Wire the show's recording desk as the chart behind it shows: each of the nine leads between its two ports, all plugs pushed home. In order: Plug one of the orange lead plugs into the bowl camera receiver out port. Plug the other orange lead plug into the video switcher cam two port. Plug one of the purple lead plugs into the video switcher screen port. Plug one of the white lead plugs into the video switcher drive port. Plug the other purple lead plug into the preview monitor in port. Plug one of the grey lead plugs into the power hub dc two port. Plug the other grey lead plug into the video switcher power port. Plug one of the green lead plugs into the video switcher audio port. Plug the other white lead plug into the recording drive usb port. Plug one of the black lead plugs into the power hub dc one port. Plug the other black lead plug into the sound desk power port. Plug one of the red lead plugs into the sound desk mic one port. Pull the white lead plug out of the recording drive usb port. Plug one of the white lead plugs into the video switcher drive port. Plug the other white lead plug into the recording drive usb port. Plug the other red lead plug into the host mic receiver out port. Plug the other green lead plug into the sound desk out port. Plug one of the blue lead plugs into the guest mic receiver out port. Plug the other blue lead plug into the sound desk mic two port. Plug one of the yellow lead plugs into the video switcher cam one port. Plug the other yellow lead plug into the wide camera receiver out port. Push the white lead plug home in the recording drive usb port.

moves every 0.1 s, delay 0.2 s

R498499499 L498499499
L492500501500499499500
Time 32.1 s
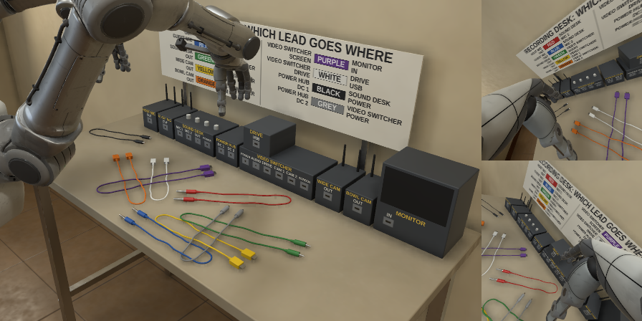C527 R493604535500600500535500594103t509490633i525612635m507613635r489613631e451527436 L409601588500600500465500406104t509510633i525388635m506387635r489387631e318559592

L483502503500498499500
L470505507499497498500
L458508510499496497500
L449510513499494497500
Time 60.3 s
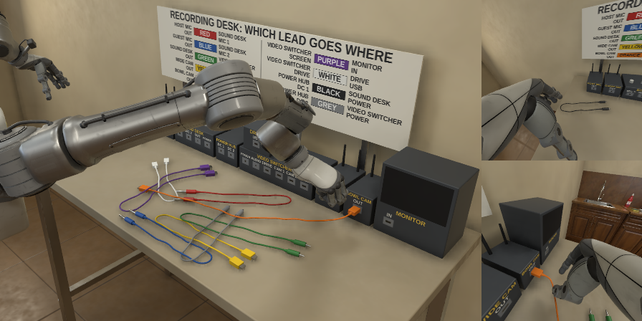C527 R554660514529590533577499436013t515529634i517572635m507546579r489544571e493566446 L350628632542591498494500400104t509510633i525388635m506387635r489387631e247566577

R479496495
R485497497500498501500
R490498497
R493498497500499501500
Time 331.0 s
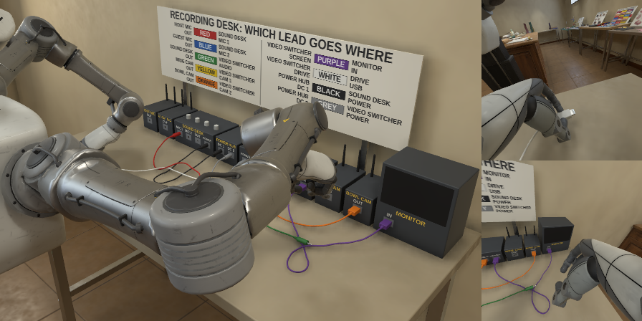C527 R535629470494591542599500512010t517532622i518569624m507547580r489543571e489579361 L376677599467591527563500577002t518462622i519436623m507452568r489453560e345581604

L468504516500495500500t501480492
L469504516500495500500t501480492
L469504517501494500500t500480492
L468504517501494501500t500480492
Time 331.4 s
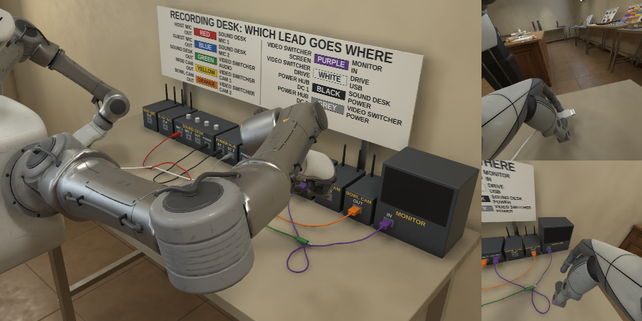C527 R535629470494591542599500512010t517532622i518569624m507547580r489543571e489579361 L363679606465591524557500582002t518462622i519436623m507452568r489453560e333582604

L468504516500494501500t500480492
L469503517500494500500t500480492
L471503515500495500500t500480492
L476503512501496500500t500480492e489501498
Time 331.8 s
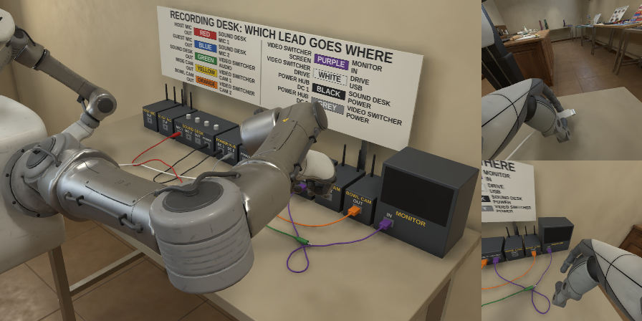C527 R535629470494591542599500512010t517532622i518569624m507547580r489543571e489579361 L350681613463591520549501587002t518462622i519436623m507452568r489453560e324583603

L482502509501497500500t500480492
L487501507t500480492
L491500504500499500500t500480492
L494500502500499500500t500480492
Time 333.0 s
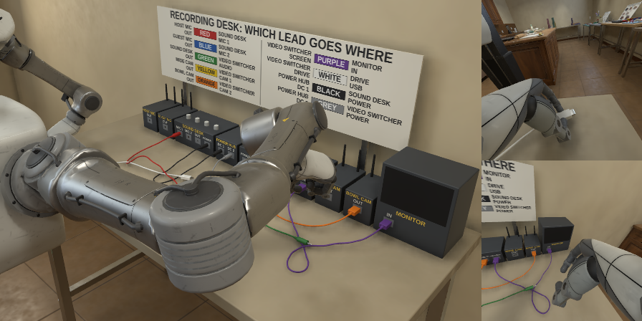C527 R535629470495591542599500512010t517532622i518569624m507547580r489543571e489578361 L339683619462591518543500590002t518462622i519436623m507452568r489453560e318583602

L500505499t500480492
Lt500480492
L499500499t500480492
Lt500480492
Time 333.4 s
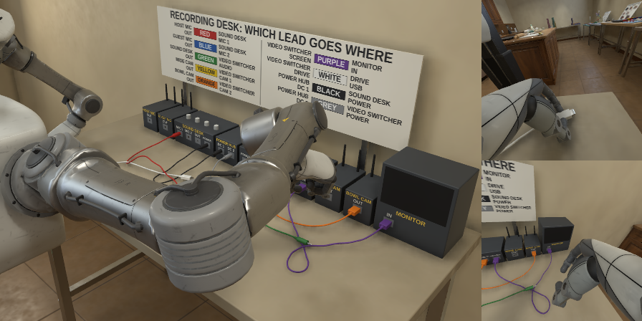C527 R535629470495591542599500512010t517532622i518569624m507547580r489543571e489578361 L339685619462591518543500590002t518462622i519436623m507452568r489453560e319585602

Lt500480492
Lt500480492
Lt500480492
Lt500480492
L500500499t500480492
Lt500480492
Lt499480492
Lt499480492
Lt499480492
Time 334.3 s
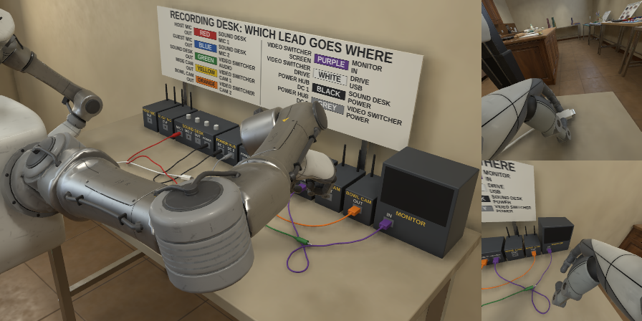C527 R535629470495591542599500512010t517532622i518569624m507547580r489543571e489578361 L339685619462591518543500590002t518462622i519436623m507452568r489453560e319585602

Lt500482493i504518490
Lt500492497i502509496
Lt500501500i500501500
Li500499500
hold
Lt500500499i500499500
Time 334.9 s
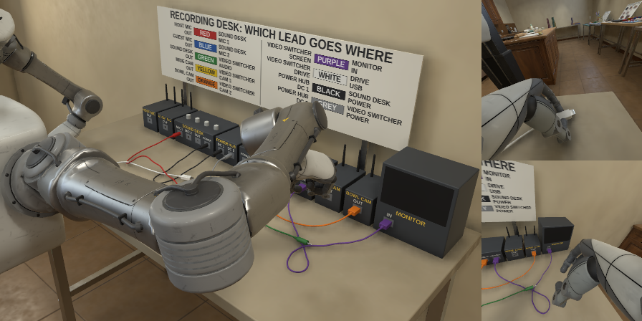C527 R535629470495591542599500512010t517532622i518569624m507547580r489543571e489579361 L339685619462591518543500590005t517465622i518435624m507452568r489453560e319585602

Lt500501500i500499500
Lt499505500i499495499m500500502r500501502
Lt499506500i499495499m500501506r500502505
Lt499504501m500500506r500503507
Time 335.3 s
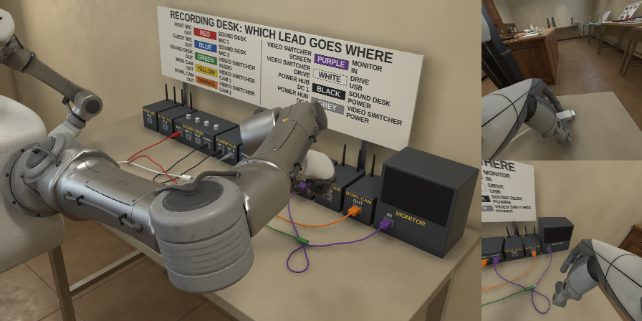C527 R535629470495591542599500512010t517532622i518569624m507547580r489543571e489578361 L339685619462591518543500590007t517465622i518433624m507452568r489453560e319585602

Li500499501m500500507r500502507
Lm500500506r500501505
Lm500501505r500500503
Lr500500502
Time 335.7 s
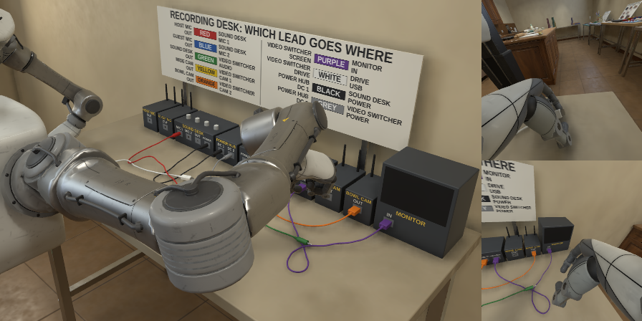C527 R535629470495591542599500512010t517532622i518569624m507547580r489543571e489578361 L339685619462591518543500590014t516470622i518428624m507452576r489456568e319585602

hold
L500496500m500500501
L500492500
L499485499
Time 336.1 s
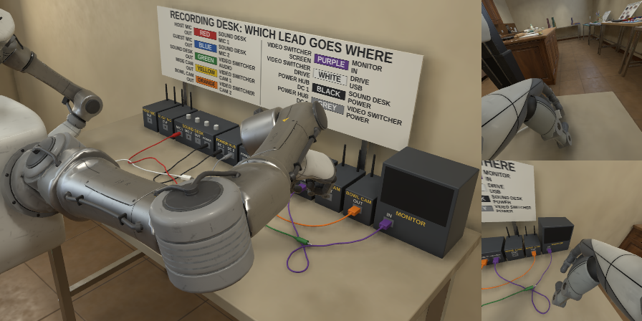C527 R535629470495591542599500512010t517532622i518569624m507547580r489543571e489579361 L339685619462591518543500590013t516470623i518428624m507453579r489456571e319585602

L499478499
L499471499
L499466499
L499473499
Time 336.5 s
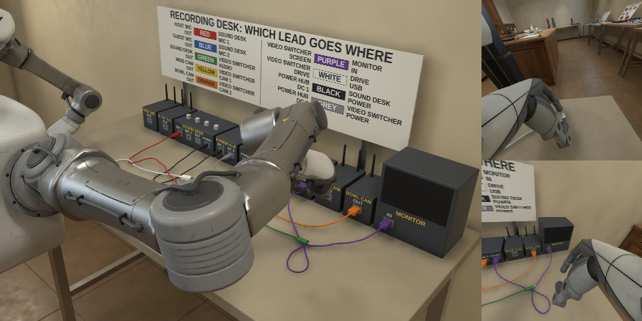C527 R535629470495591542599500512010t517532622i518569624m507547580r489543571e489579361 L339678619462591518543500590013t516470623i518428624m507453580r489456571e316580601

hold
hold
hold
L504498500500505500500
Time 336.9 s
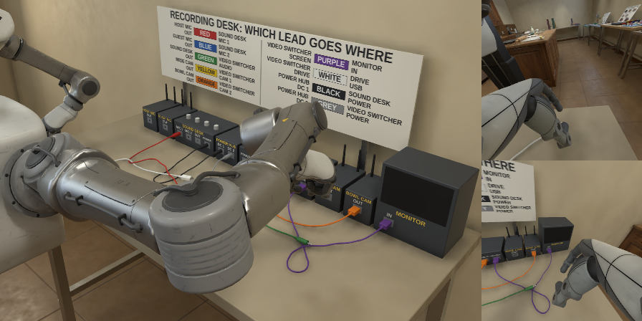C527 R535629470495591542599500512010t517532622i518569624m507547580r489543571e489578361 L339670619462591518543500590013t516470623i518428624m507453580r489456571e313577599

L509495499500511500500
L516493498500519500500
L520492498500525500500
L523491498500529500500
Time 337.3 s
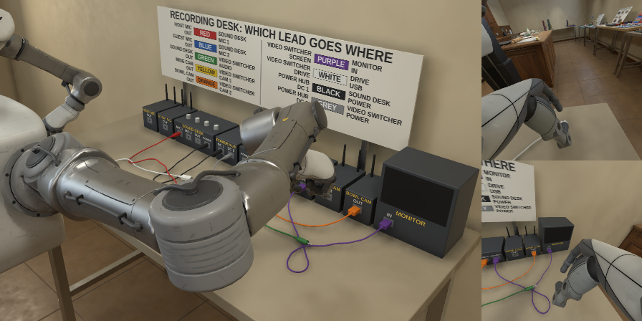C527 R535629470495591542599500512010t517532622i518569624m507547580r489543571e489578361 L342669619464591522552500585013t516470623i518428624m507453580r489456571e316576600

L524490498500530500500
L524490499500530500500
L524490499500530500500
L523490499500530500500e515487499
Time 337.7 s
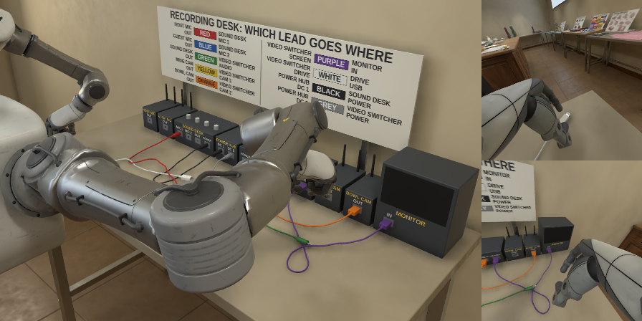C527 R535629470494591542599500512010t517532622i518569624m507547580r489543571e489578361 L352665619476591535583500556013t516470623i518428624m507453580r489456571e322573600

L523490500501530500500
L523491500501530500500
L523491500500529500500
L521491500500527500500
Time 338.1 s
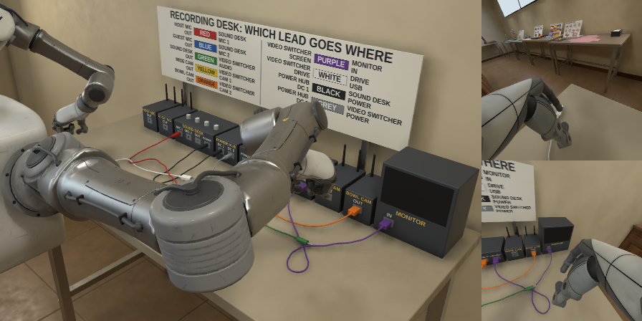C527 R535629470494591542599500512010t517532622i518569624m507547580r489543571e489578361 L363662620493591542599500516013t516470623i518428624m507453580r489456571e326568599

L517492500500523500500
L513494500500518500500
L509496500500513500500
L506497500500509499500
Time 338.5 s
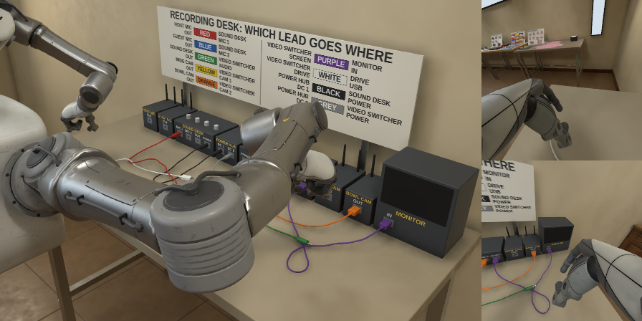C527 R535629470494591542599500512010t517532622i518569624m507547580r489543571e489578361 L372658620508591541598500479013t516470623i518428624m507453580r489456571e327565598

L504498500500506499500
L502498500
L501499500500502500500
hold
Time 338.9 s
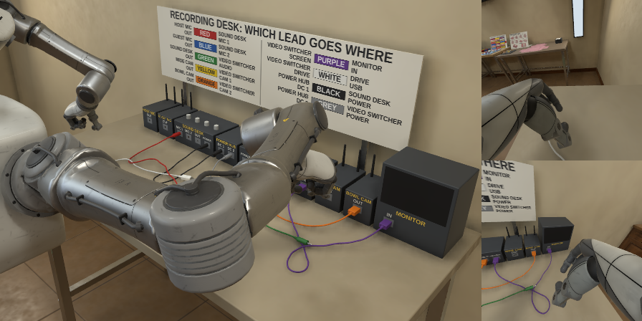C527 R535629470494591542599500512010t517532622i518569624m507547580r489543571e489578361 L376658620514591540595500467013t516470623i518428624m507453580r489456571e326564598

hold
L498499499
hold
hold
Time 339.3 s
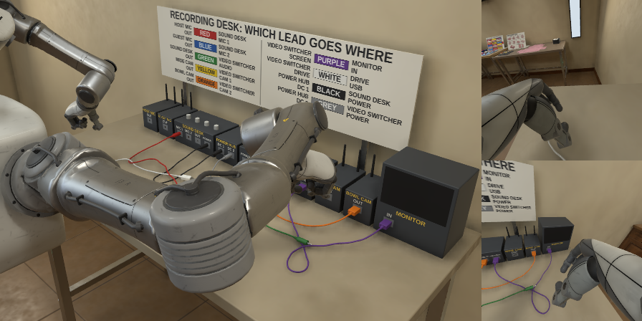C527 R535629470494591542599500512010t517532622i518569624m507547580r489543571e489578361 L376658620514591539594500466013t516470623i518428624m507453580r489456571e326564598

hold
B500496500
B500486500
B500473500
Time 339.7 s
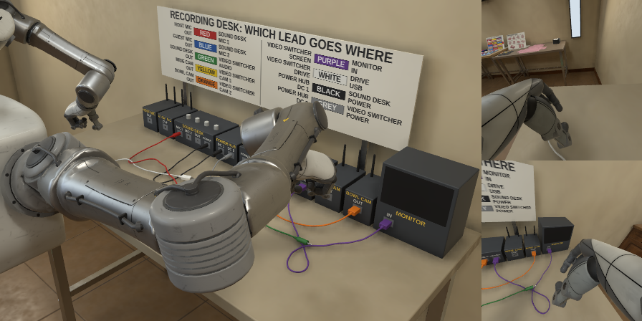C527 R535629470495591542599500512010t517532622i518569624m507547580r489543571e489578361 L376658620514591539594500466013t516470623i518428624m507453580r489456571e326564598

B500459500
B500448500
B500441500
B500438500
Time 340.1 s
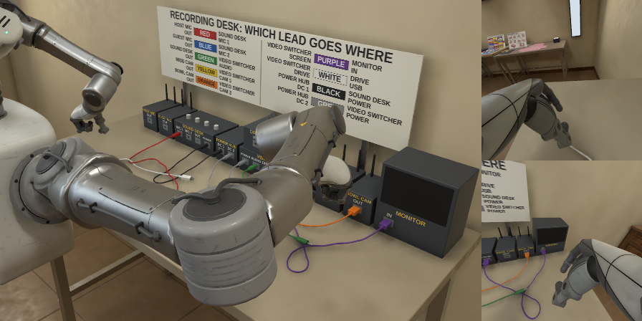C527 R546629459495591542599500512010t517532622i518569624m507547580r489543571e500578350 L387658610514591539594500466013t516470623i518428624m507453580r489456571e338564587

B500439500
B499445500
B499454500
B500467500
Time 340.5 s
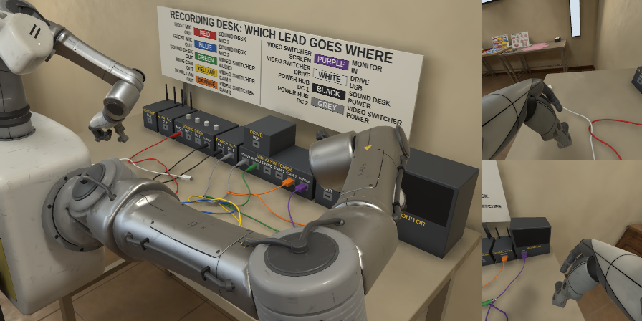C527 R565629442494590542599501512010t517532622i518569624m507547580r489543571e519578333 L406657592514591539594500466013t516470623i518428624m507453580r489456571e356564570

B500481500
hold
hold
hold
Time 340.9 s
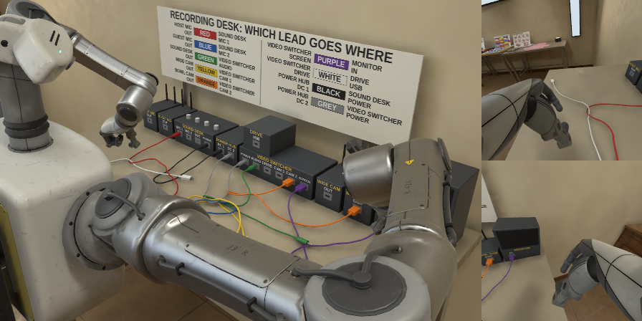C527 R572629435494590542599501512010t517532622i518569624m507547580r489543571e526578327 L413657586514591539594500466013t516470623i518428624m507453580r489456571e362564564

hold
hold
hold
hold
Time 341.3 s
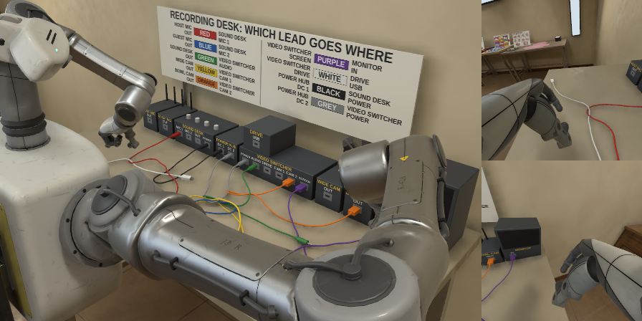C527 R571629436494591542599500512010t517532622i518569624m507547580r489543571e525578327 L412657586514591539594500466013t516470623i518428624m507453580r489456571e362564564

hold
L502501500500505500500
L508502500500511500500
L515503500500518500500
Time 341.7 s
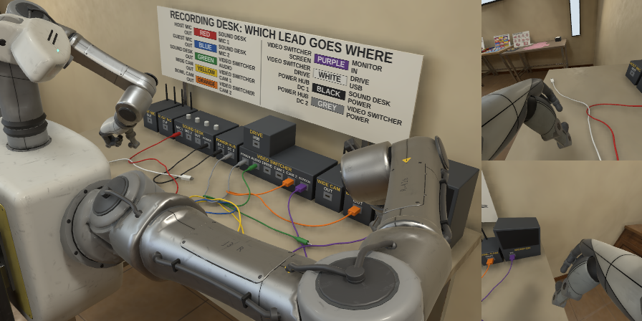C527 R571629436494591542599500512010t517532622i518569624m507547580r489543571e525578327 L413658586515591539593500464013t516470623i518428624m507453580r489456571e362564564

L519505501500524499500
L522506501500527499500
L523506502500529499500
L524505502500529499500e495499498
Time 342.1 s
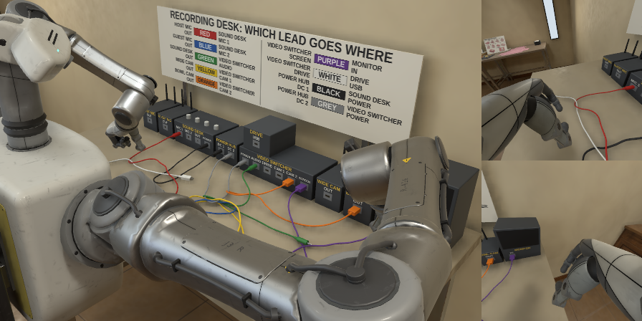C527 R571629436494591542599500512010t517532622i518569624m507547580r489543571e525578327 L421660586526591532578500437013t516470623i518428624m507453580r489456571e361564564

L524505502501530499500e494499498
L524505502501530499500e491501499
L523506502500530499500e491502499
L524506502500530499500
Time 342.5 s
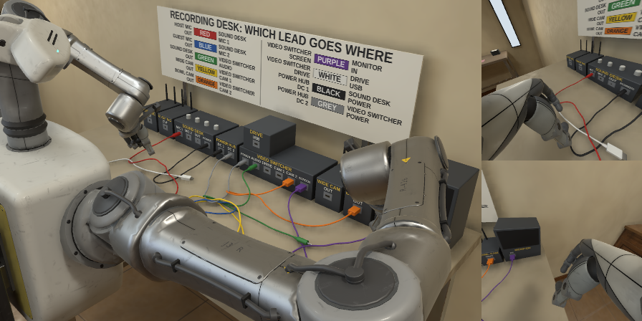C527 R571629436494591542599500512010t517532622i518569624m507547580r489543571e525578327 L432662587537591519545500411013t516470623i518428624m507453580r489456571e359564563

L524506503500529499500
L524507503500529499500
L524509502500528499500
L522516501500524499500e504515506
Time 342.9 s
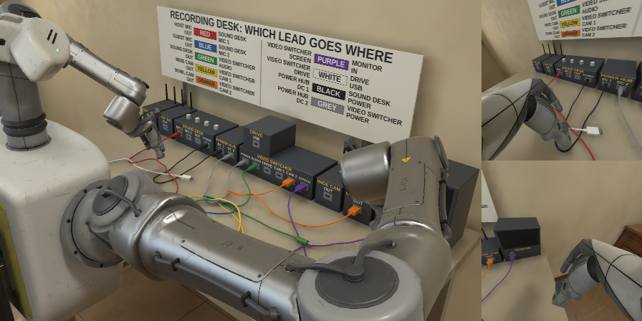C527 R571629436494591542599500512010t517532622i518569624m507547580r489543571e525578327 L443666587542591502505500400013t516470623i518428624m507453580r489456571e357565563

L519522500500518499500
L512523500500510499500
L507519500500505499500
L503514499
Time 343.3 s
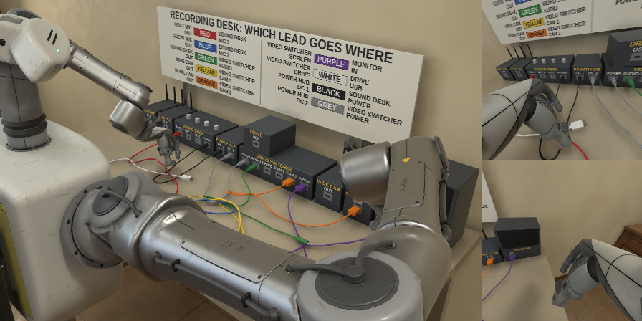C527 R571629436494591542599500512010t517532622i518569624m507547580r489543571e525578327 L451674587541591491478500402013t516470623i518428624m507453580r489456571e361570566

L502509499
L500506499
L500503499
hold
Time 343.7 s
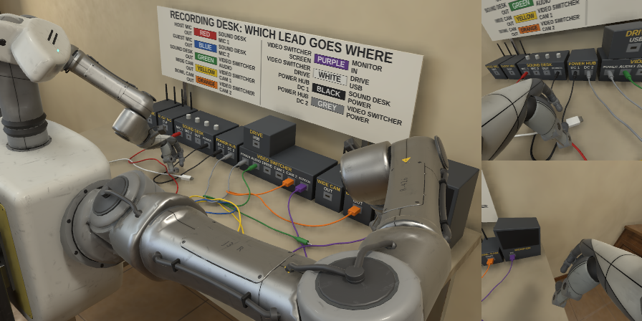C527 R571629436494591542599500512010t517532622i518569624m507547580r489543571e525578327 L453678587541591490477500403013t516470623i518428624m507453580r489456571e363574567

L499500500
hold
hold
L503505498500502500500
L507511497500503500500
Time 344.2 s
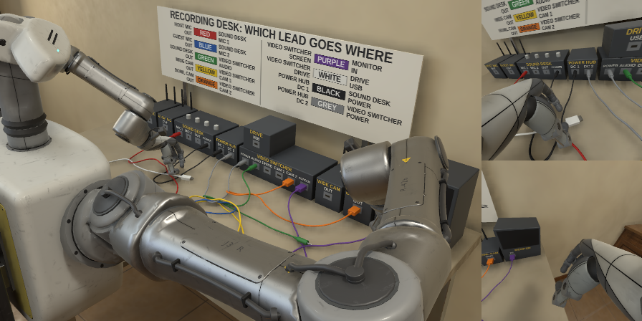C527 R571629436494591542599500512010t517532622i518569624m507547580r489543571e525578327 L453679587541591490477500403013t516470623i518428624m507453580r489456571e363574567

L508514498500503500500
L506512498
L504510498
L503507498
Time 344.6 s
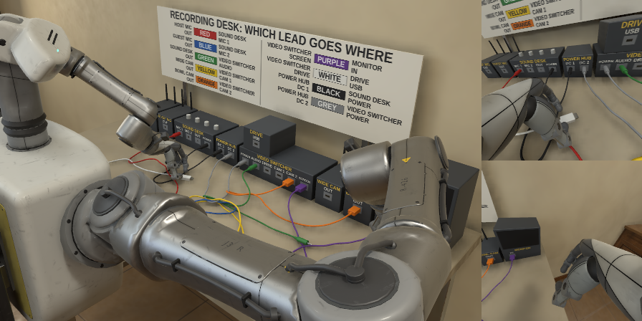C527 R571629436494591542599500512010t517532622i518569624m507547580r489543571e525578327 L456684586540591488473500404013t516470623i518428624m507453580r489456571e367578569

L501505499
L500503499
L500503500
L500503500
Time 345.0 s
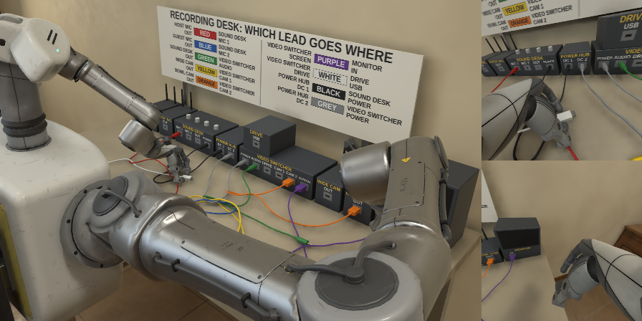C527 R571629436495591542599500512010t517532622i518569624m507547580r489543571e525578327 L457686586541591489473500404013t516470622i518428624m507453580r489456571e368580569

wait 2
Lt500498500i500502500
Lt501496500i500505500
hold
Lt500496501i500504501
Lt500497501i500504501
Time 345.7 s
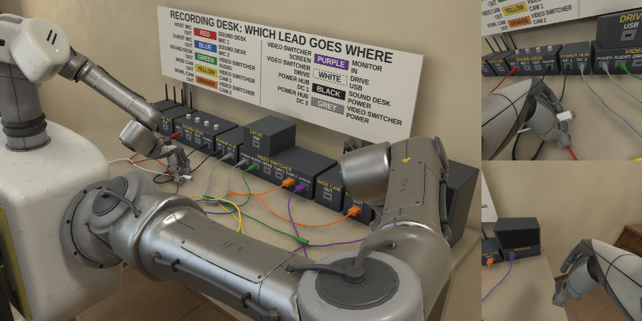C527 R571629436494591542599500512010t517532622i518569624m507547580r489543571e525578327 L457686586541591489473500404008t517467621i518433623m507453580r489456571e368580570

Lt500497501i500504501
Lt500499500i500502500
Lt501490497i502510496m500500498r500500498
Lt502482493i504517491m500500496r500500497
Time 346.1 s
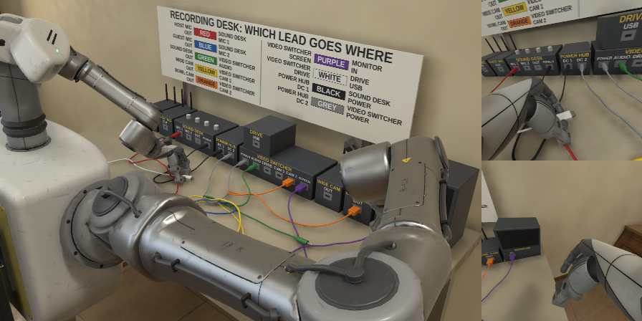C527 R571629436494591542599500512010t517532622i518569624m507547580r489543571e525578327 L457686586541591489473500404005t517465622i518435624m507453580r489456571e368580569

Lt502478492i504520489r500500497
Lt502479492m500500497r500500497
Lt502480493m500500497r500500497
Lt502480493m500500497r500500497
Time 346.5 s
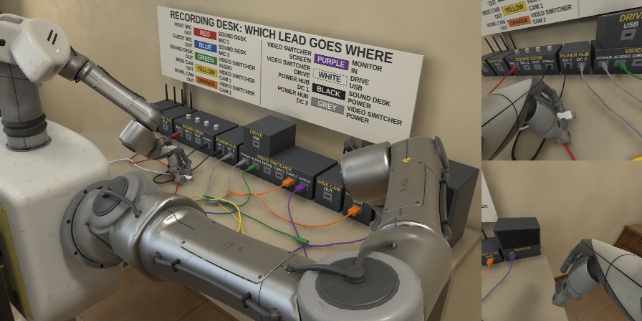C527 R571629436494591542599500512010t517532622i518569624m507547580r489543571e525578327 L457686585541591489473500404002t517464621i520437623m507453576r489456568e368580570

Lt502479493m500500497r500499497
Lt502479493m500500497r500499497
L499499500t502479492m500500497r500499497
L499493500t502479492m500500497r500499497
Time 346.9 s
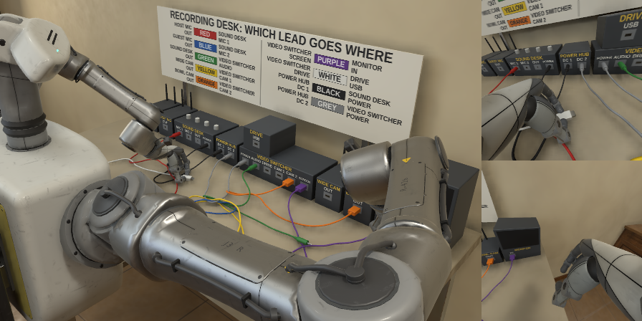C527 R571629436494591542599500512010t517532622i518569624m507547580r489543571e525578327 L457686586541591489473500404003t517464622i519437623m507453572r489456564e368580569

L499483500t502480492m500499497e498487497
L499470499t501485495i502514494r500499498e495478494
L502463497500498499500t501491497i502509496m500499498r500499499e497475493
L511461492500492500500t501489497i502510496m500499499e507477494
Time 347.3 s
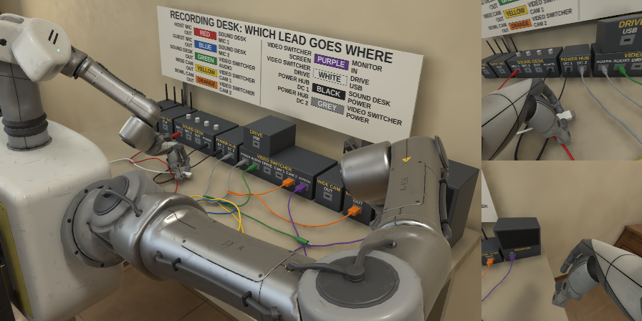C527 R571629436494591542599500512010t517532622i518569624m507547580r489543571e525578327 L457680586541591489474500404003t517464622i519437623m507452568r489454560e367575568

L521463487500484500500t501487495i502512494e524481496
L532467481500477500500t501484494i502515492e546485497
L540470477500472500500t502482493i503517491
L543473475500470500500t502480492i504518490
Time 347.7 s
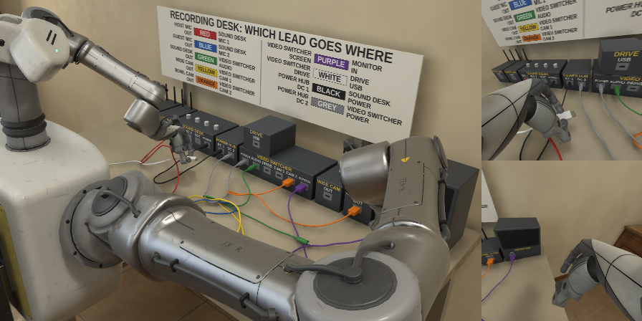C527 R571629436495591542599500512010t517532622i518569624m507547580r489543571e525578327 L465665582543590497494500400004t517464622i519436623m507451567r489454560e374567566

L543478476500470501500t502479491i504519489
L543489477500470501500t502479491
L544500478500470500500t502479491
L544513480500470500500t502479492e579524476
